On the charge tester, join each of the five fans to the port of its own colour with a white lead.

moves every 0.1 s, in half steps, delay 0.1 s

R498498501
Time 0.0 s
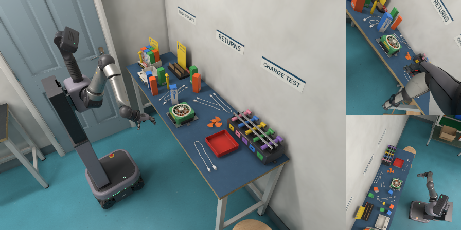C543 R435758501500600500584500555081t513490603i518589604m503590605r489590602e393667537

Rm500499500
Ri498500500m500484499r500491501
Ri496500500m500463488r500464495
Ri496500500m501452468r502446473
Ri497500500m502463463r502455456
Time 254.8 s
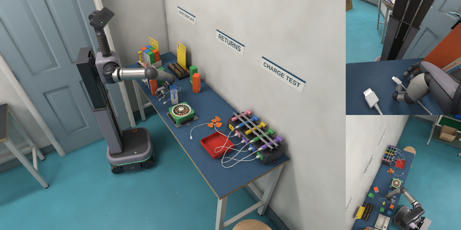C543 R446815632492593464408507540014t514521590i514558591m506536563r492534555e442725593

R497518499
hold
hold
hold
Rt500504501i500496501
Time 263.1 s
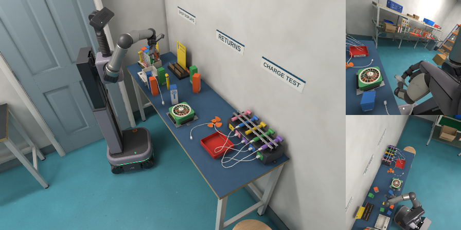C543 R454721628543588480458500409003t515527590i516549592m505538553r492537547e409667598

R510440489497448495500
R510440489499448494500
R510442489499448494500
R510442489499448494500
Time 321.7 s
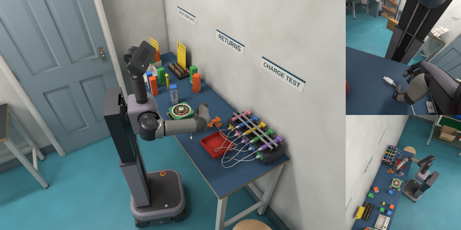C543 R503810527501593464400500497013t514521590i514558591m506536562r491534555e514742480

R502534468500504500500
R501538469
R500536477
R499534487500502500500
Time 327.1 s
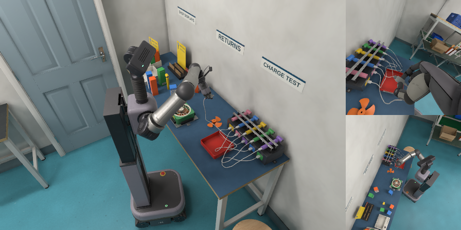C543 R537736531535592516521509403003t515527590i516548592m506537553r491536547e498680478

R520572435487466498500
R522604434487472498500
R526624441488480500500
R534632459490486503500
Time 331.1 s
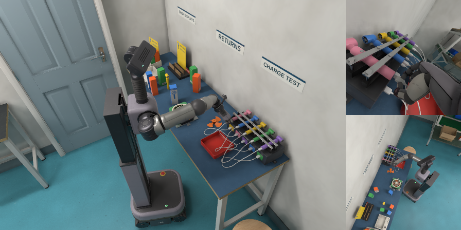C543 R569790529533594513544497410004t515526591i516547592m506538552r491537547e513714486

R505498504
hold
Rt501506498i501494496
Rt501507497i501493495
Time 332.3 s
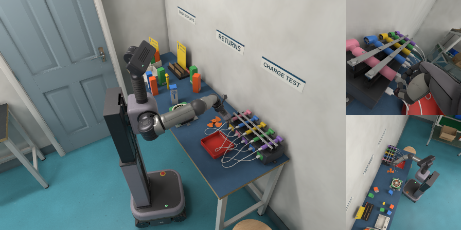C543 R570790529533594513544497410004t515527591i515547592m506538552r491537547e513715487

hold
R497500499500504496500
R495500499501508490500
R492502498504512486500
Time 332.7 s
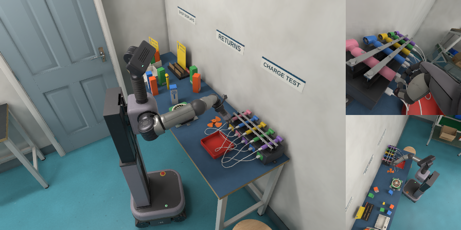C543 R570790529534593512543496410003t515527591i517547592m506538552r491537547e513715487

R491502496503512485500t502508496i500492495
R492500498t502505498i500494497
R495498499500504493500
Ri501495497
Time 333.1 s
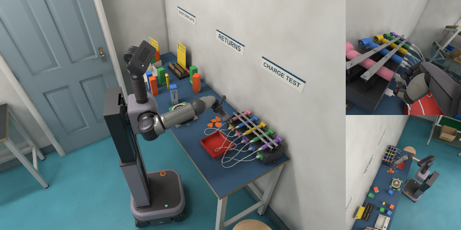C543 R569790528541590511537495407004t516527591i515547592m506538552r491537547e513715487

hold
hold
hold
hold
R498500501497496506500
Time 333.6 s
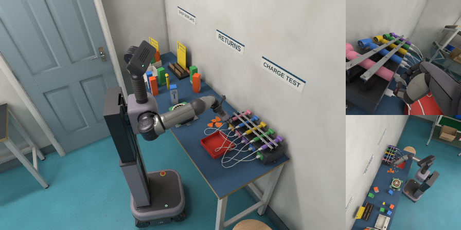C543 R569790528542590511537494407004t517527591i515547592m506538552r491537547e513715488

R498500501495490512500
R498500501493486516500
R499498498492486514500
R499498498493490511500
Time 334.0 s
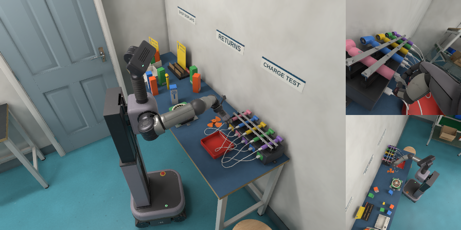C543 R569790528536593511542494409004t517527591i515547592m506538552r491537547e513715487

hold
R498498501
Rt499506497
hold
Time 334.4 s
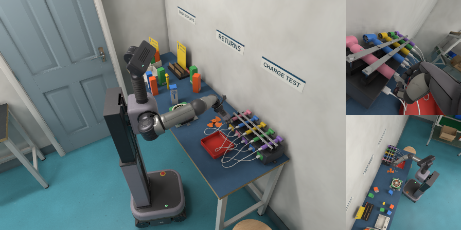C543 R569790528532594510545494411004t517527591i515547592m506538552r491537547e513715487

hold
hold
hold
R500498500502494496500
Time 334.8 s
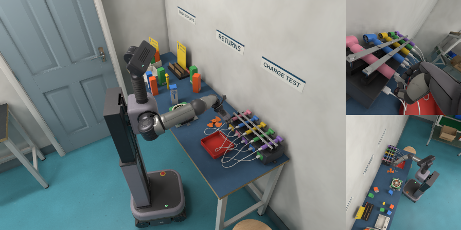C543 R569790528532594510545494411004t515527591i515548592m506538552r491537547e513715487

R501498502503490494500
R504498502503490494500
R504498502
R505498504
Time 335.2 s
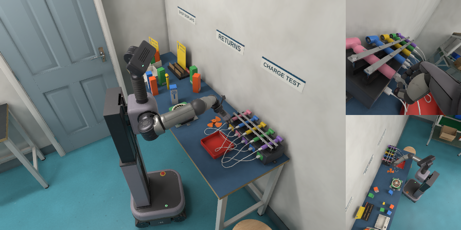C543 R569790529534593512549494413004t515527591i515548592m506538552r491537547e513714486

R504498502
hold
hold
R501500502i501493496
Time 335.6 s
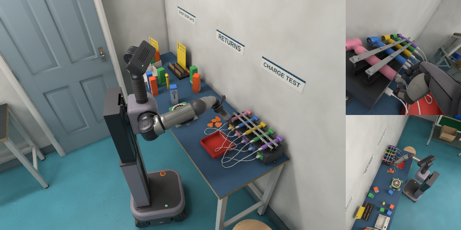C543 R570790529534593513549494413004t515527590i515548592m506538552r491537547e513714486

Rt501507497i502492495
Rt501509496i502491494
Rt501510496i502490494
Rt502511495i502489494
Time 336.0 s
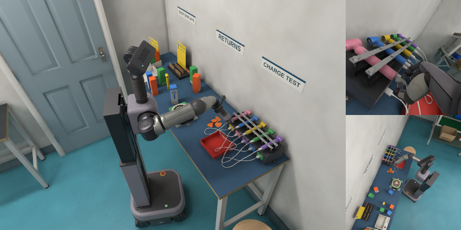C543 R570790529534593513549494413004t515527590i516548592m506538552r491537547e513714486

Ri502489493
hold
hold
R501498502500504500500t502519489i503483487m500499501r500499501
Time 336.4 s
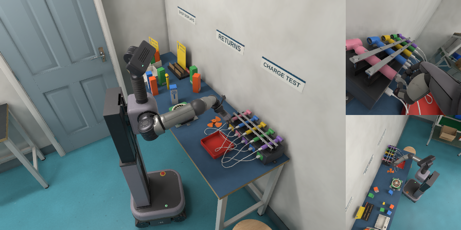C543 R570790529534593513549494413003t515527590i516547592m506538552r491537547e513714486

R500498504500508500500t504527481i505476478
R501498506500510500500t505528480i506475477
R504498507500512500500t505528479
R507498508500514500500
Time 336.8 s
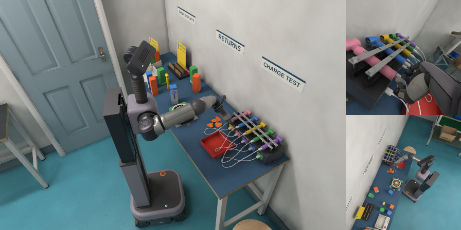C543 R570790529535593512546494411003t515527591i516548592m506537553r491536547e513715487

R510500508500514500500i507474476
R510500506
R510500506
hold
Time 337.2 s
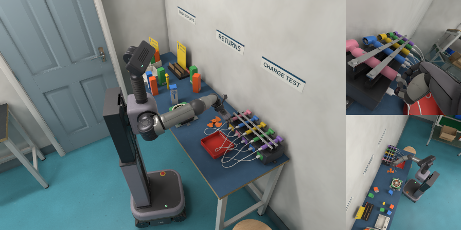C543 R570790530535593509540494409002t515528591i515548592m506537553r491536547e512717489

hold
hold
hold
hold
hold
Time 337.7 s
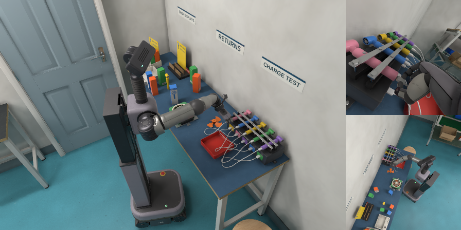C543 R570790530535593509540494408002t515528591i515548592m506537553r491536547e512718490

R509498499503496501500
R512498500505490501500
R513498502496492498500
R514498504490498494500
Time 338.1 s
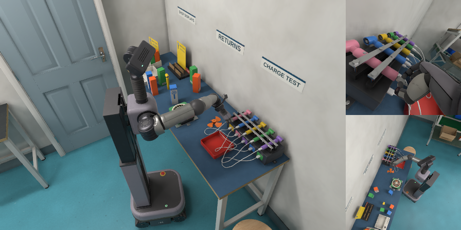C543 R571790530534593511541495409002t515528591i515548592m506537553r491536547e513717489

R515498505496504498500
R515498505508504502500
R515498505505502501500
R516498507495500496500
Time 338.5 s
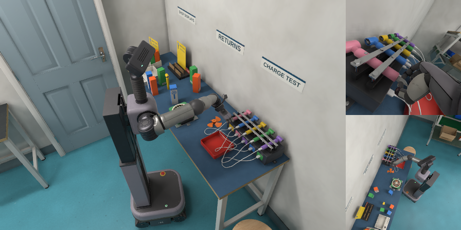C543 R571790530535593509542493409002t514528591i515548592m506537553r491536547e512718490

R517498509495500496500
R514498508503500501500
R514498508509500504500
hold
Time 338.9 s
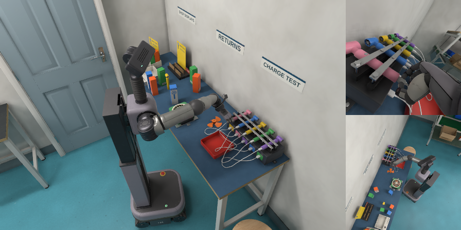C543 R572790530536593509542493409002t513529591i515549592m506537553r491536547e512718490

hold
hold
R509498504499492498500t505522486i505478483
R508498502496484498500t502508496i502491496
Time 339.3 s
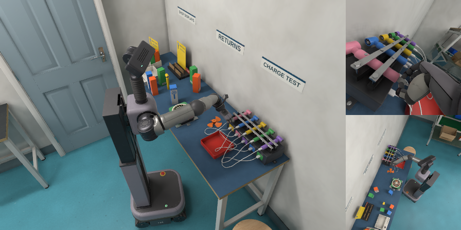C543 R572790530534593512542497409002t512529591i515549593m506537553r491536547e513718489

R506498499496480498500t500499500i500501500
R503498498496480498500t500498500i499502500
R502498496497484499500t501496500i499504500
R497498495498488501500t501496500i499504500
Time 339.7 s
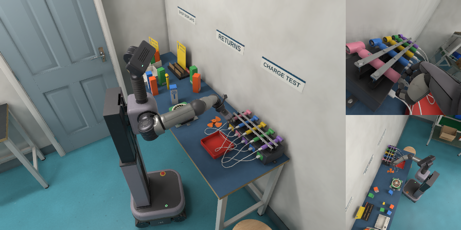C543 R572790530534593514549495413004t512527591i515550593m506537553r491536547e513716487

R494482494500494500500t501492500i499508499m500499504r500499503
R487464494503498498500t501493500m500500505r500498505
R475448489508502490500t502497500m500500506r500498506
R460444484514506485500t501501500m500500505r500499505
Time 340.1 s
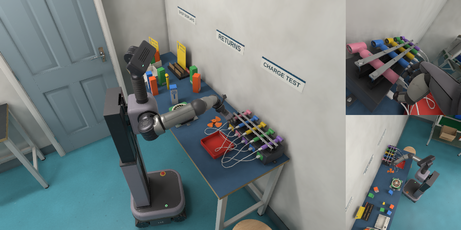C543 R572788530534593515554494416014t513520591i514557592m506537556r491535550e513713485

R449444477520510479500m500500504
R444450475524512477500r500500502
R447458478521512476500i500499500
R455466482518510480500m500500501
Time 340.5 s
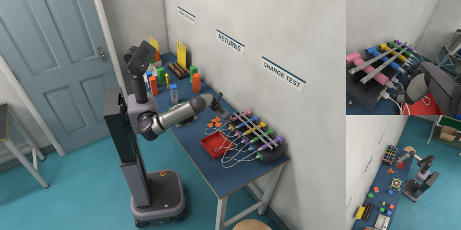C543 R566780527543587522550497413015t514520591i514558592m506537561r491534555e512703479

R470478488
R483488494505504493500
hold
hold
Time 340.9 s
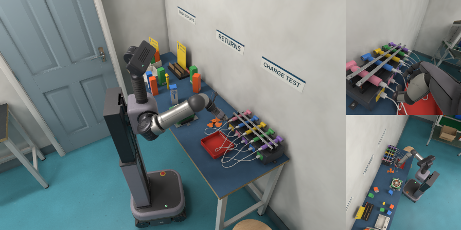C543 R560775524552581527546500411014t514521591i514557592m506537562r491534555e511698475

R498498501500500500500
hold
hold
R487484494
R474470487
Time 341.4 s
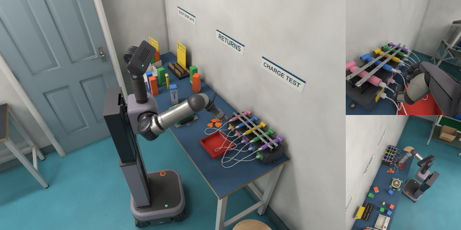C543 R560775524552581527545500411014t514521591i514557592m506537562r491534555e511698475

R457450479
R445440474
R439432471
R439432471
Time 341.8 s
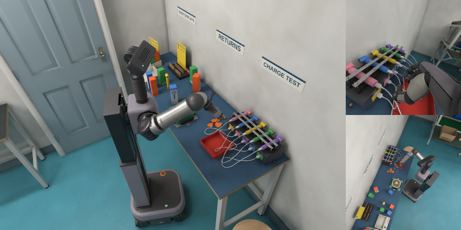C543 R555769522552581527545500411014t514521591i514557592m506537562r491534555e509692472

R445440474
R456452480
R471470487
hold
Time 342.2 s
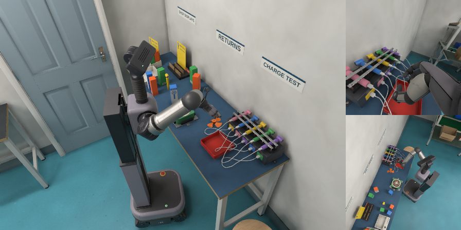C543 R546759517553581527546500411014t514521591i514557592m506537562r491534555e505685465

R495494499
hold
hold
hold
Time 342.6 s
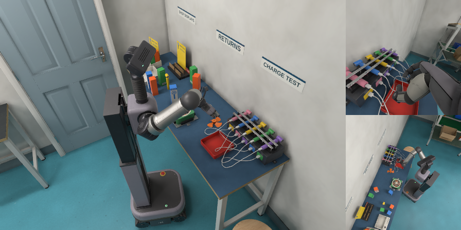C543 R545758516552581527545500411014t514521591i514557592m506537562r491534555e504683464

hold
hold
hold
hold
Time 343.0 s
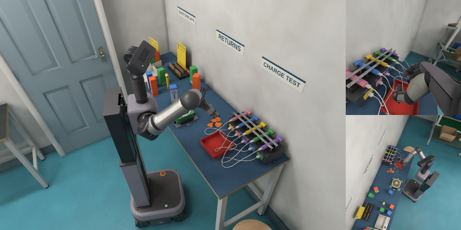C543 R545757516552581527545500411014t514521591i514557592m506537562r491534555e504683464

hold
hold
hold
hold
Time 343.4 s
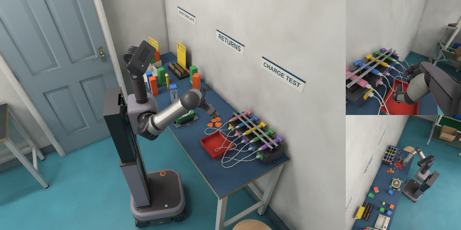C543 R545757516552581527545500411014t514521591i514557592m506537562r491534555e504683464

done
